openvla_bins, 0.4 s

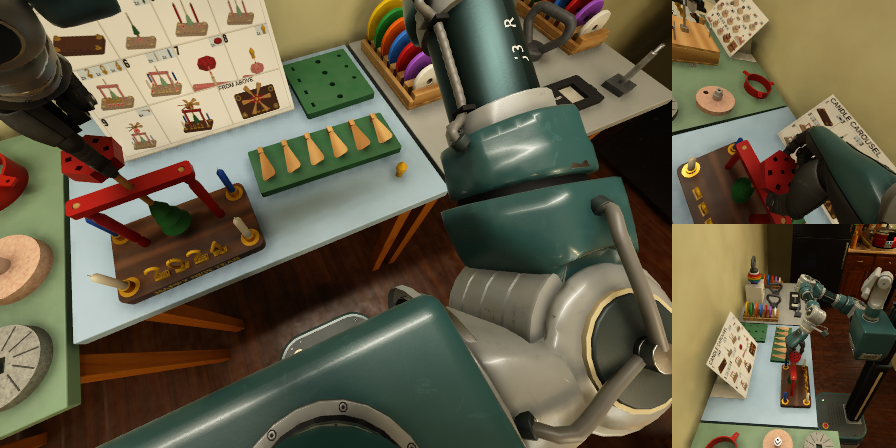R -303 -85 322, -2 43 90, -81 -54 24, 36, tips 14 12 125, 16 81 126, 6 44 66, -10 42 59, -22 40 53. Base. Camera 1325, 0 -42 -91

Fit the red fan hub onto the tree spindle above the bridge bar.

128 135 143 128 128 128 56 129 128 128 128 128 128 128 128 128 128 128 128 128 128 128 128 128 128
